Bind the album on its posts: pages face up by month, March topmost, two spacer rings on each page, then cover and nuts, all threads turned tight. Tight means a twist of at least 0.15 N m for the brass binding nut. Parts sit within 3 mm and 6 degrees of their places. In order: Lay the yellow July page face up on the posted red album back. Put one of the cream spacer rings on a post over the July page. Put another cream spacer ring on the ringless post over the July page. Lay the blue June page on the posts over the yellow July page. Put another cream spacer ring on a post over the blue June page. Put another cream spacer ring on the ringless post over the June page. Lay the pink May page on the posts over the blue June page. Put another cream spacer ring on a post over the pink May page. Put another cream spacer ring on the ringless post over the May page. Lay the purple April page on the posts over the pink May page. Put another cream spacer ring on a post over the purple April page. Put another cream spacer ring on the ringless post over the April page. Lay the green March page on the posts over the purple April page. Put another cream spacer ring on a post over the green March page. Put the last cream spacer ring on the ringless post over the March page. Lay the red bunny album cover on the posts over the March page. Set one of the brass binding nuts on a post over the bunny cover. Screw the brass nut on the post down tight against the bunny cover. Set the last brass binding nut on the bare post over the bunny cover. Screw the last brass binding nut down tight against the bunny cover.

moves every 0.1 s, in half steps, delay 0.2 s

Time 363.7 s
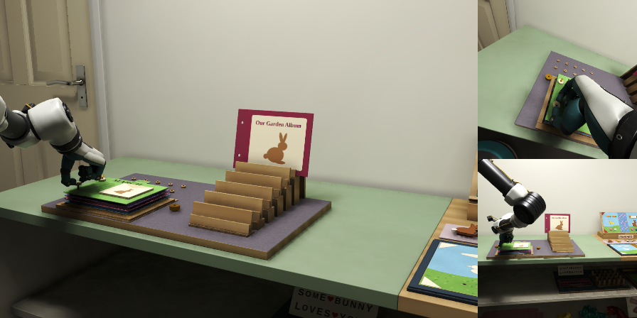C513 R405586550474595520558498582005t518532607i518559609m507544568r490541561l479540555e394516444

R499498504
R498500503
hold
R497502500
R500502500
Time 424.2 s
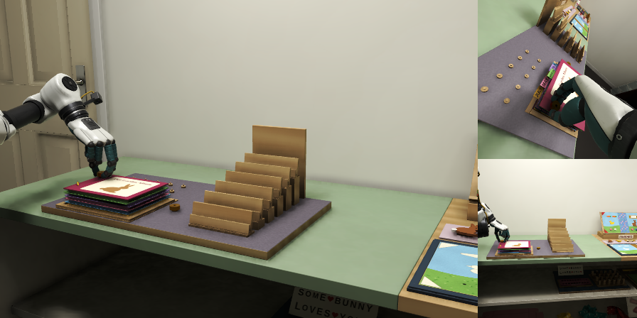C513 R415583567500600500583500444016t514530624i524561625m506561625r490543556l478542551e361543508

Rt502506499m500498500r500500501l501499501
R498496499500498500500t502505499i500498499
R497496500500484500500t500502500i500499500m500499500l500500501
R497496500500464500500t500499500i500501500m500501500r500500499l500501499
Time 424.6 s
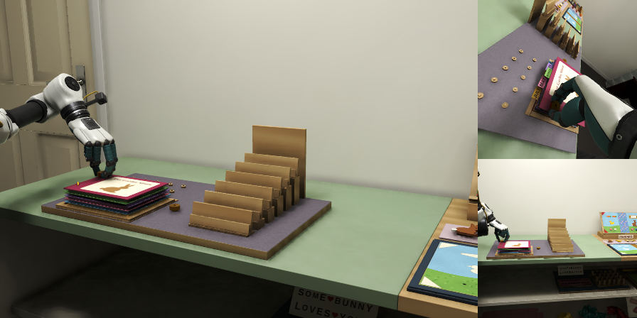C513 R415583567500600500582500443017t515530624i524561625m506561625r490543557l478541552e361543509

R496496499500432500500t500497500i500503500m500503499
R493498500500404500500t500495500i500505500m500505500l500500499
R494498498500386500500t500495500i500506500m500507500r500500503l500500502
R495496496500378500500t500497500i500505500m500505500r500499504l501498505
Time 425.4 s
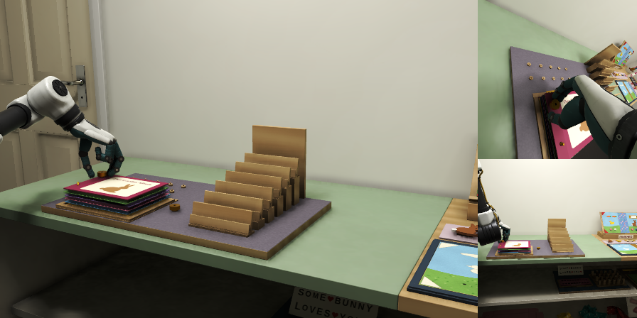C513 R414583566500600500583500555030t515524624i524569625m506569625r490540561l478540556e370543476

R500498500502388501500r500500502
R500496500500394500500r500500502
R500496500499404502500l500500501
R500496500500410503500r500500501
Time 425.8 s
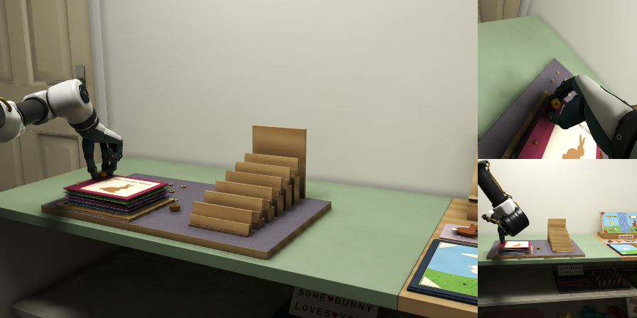C513 R415583566501600500523500597030t515524624i524569625m506569625r490540565l478540558e393528464

R503498500500412503500
R504498501499412502500
R503496502499412502500l501499501
R500496503499410502500
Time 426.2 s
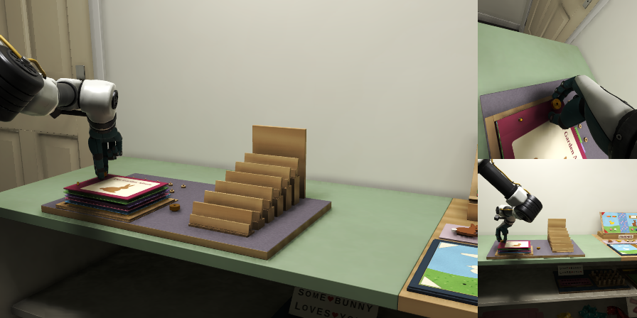C513 R415583566501600500458501591030t515524624i524569625m506569625r490540566l478540559e407518469

R500496503500402503500
R500496503500390503500
R498496503499384502500
R494496505499382502500
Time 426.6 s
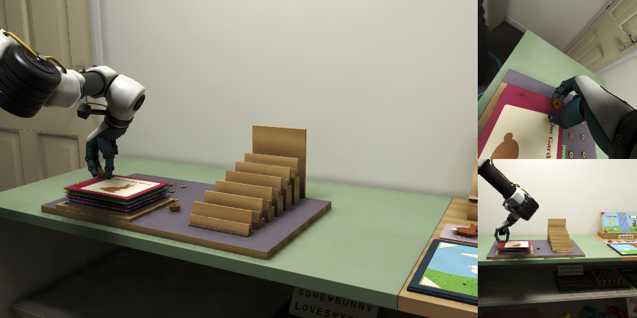C513 R416583566501600500416500554030t515524624i524569625m506569625r490540566l479539560e407521484

R492494504499414502500
R494494501497456500500
hold
R498496496
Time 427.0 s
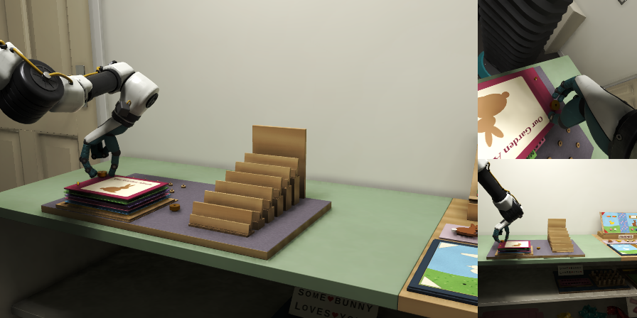C513 R415583567500600501400500499030t515524624i524569625m506569625r490540566l479539560e400526503

R497496498500500500500
R496496499500502500500t500505500i500496500m500496500
R497498500500506500500
R498498499500508500500i500496500m500496500
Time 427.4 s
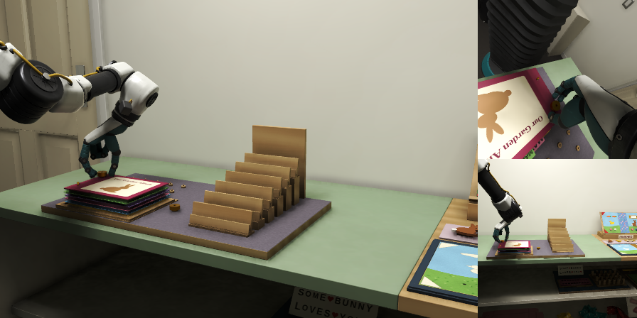C513 R415583567500600500400500499029t515525624i524569625m506569625r490540566l479539560e400526503

R498498499500510500500t500504500i500495500m500496500
R497496498500510500500t500505499i500498500m500498500
R498496499500512500500t502514496i499494498m500495498r500500497l500500498
R498496499500514500500t502520493i499493497m500493496
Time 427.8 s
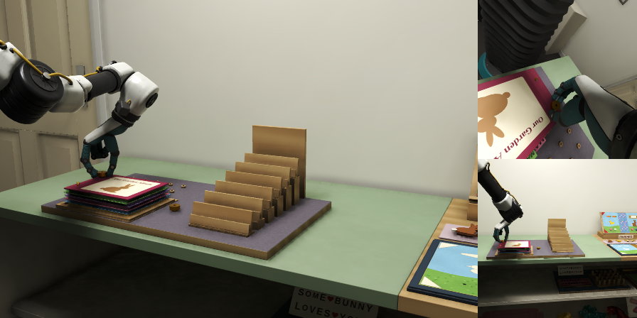C513 R415583567500600500400500505019t515529624i524563625m506564625r490540566l479539560e401526501

R496496499500520500500t502516495i499494498m500494497l501500497
R496496499500538500500t501514495r500500497l501501497
R500496497501572498500t501511497i499496499m500495498
R502496497501598498500r500500497l500500498
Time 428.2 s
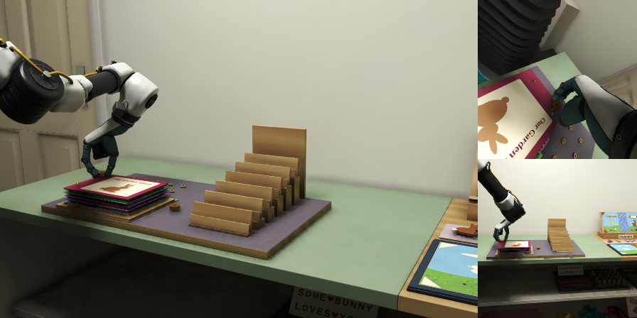C513 R415583567500600500402500520016t515532623i524562624m506564624r490540563l479539557e403525496

R501496496500606500500m500494498r500500497l500500498
R500498497500604500500t501512496i499494498m499491497l500500498
R498498499500598500500t502514495i499493497m499490496r499501497l500501498
R498498499501592498500i499492497m499489496l500501498
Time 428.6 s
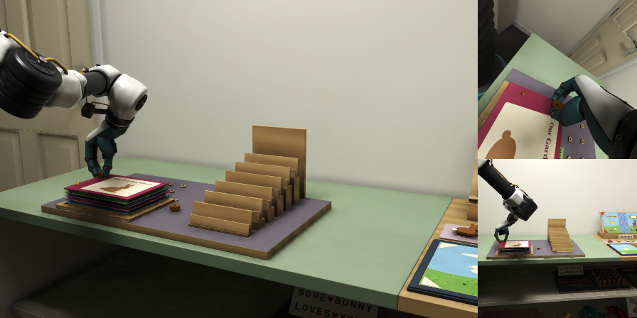C513 R415583566500600499434501575015t515534623i524563625m506565625r491540559l479540554e408519476

R498496499501590498500
R497496500501588498500t501515495r500501498l500501499
R497498500501590498500l500501499
R499498502500594497500t501516494i498490497m500487495r500501499
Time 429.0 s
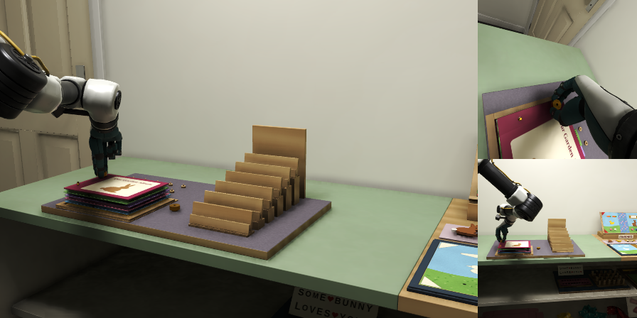C513 R414583566499600500488500599015t516534623i524562624m505565625r490541557l478541552e403520465

R499498502498600499500t500510497i499493499m500491497r500502499
R499498502498608499500m500490496
R499498502498616499500t500512496i499492498
R500498500500620497500t500511496i498493497
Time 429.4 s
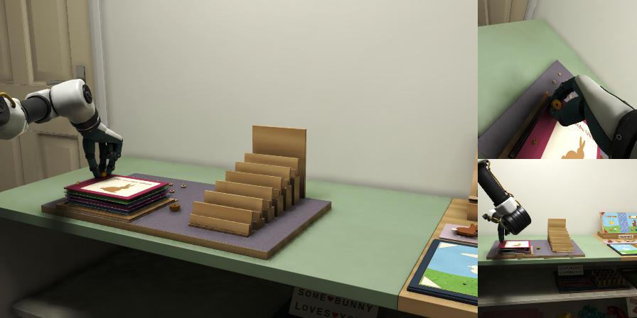C513 R414583567499600500550500587015t516534623i524562625m506565625r490543556l478542551e384535467

R500498500498620499500t499510497i498494498m500491497
R500496500498620499500t499507498i499496499m500493498
R500496500498620499500t499510497i499495498m500492497
R500496500498618499500t499512496i499494498
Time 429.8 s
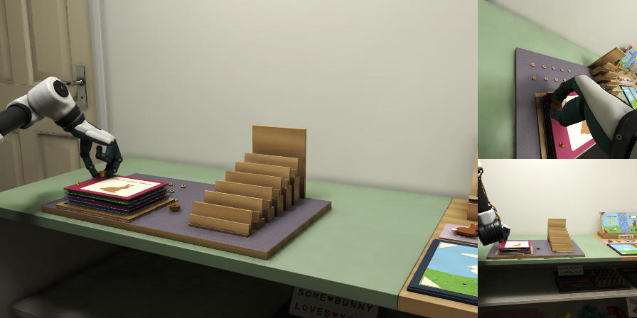C513 R414583567499600501597501525015t515533623i524562625m506564625r490543556l478542551e364545485

R501498498498618499500
R502496497497604500500t499508498i499497499m500494498
R502496497497562500500
R501496496498524499500
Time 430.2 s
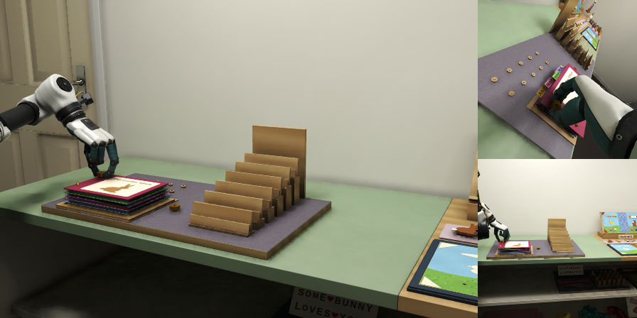C513 R415583567500600501587500451015t515532624i524561624m506564625r490543556l478542551e361544506

hold
R498496496500500500500t501512497m499494498
Rt501513496i500497499m499493497
hold
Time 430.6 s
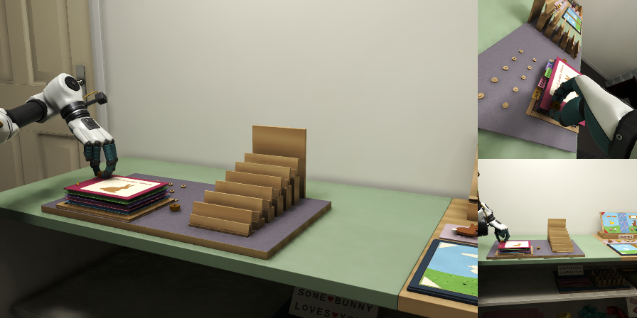C513 R415583567500600500581500442016t514531624i523561624m507563625r490543556l478542551e361543509

R500496497500498500500t500511497m500494498
R500496497500484500500t500504499i499499500m500498499
R498496496500466500500t500499500i500501500m500501500
R497498498500432500500t500497500i500503500m500503500
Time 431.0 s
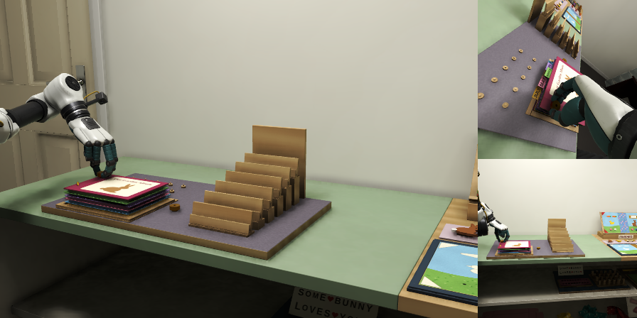C513 R415583567500600500583500444016t515531624i524561624m506563625r490543556l478542551e361543508

R494498498500402500500t499496500i500505500m500505500
R494496498501384498500
R495494496503378500500
R497494498503376500500t500498500r500499501l500499501
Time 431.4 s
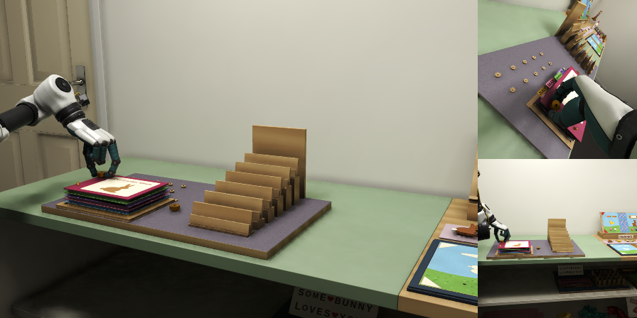C513 R414583567500600499600500504025t515527624i524566624m506568625r490543556l478542551e360546494

R498496499503374500500i500501500r500499502l500500503
R497496500503374500500i500502501m500501501r500498506l500499503
R498496499503374500500t500499500
R498496499503382500500t499498500r500499504l500500502
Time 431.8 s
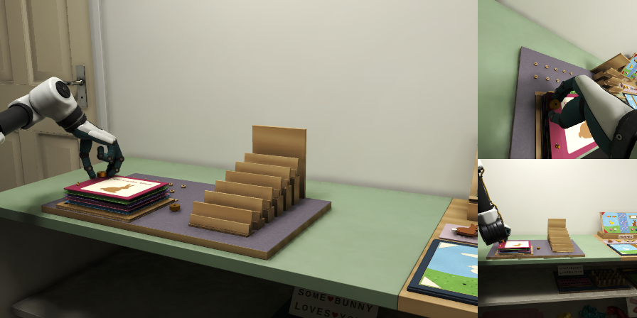C513 R415583566500600499573501568027t516526624i524567625m506568625r490542558l478541553e375540473

R497496500502390501500l500500502
R496496502502398501500r500500502
R496496502502406501500
R497496500502410501500
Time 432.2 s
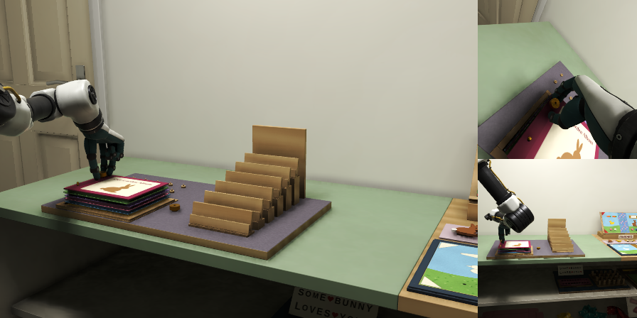C513 R415583566500600499510501600030t515524624i523569625m506569625r490541562l478541556e397525464

R497496500502410501500l501499501
R499496502500410500500
R499496504500410500500t500501500m500501500
R499496504502402501500
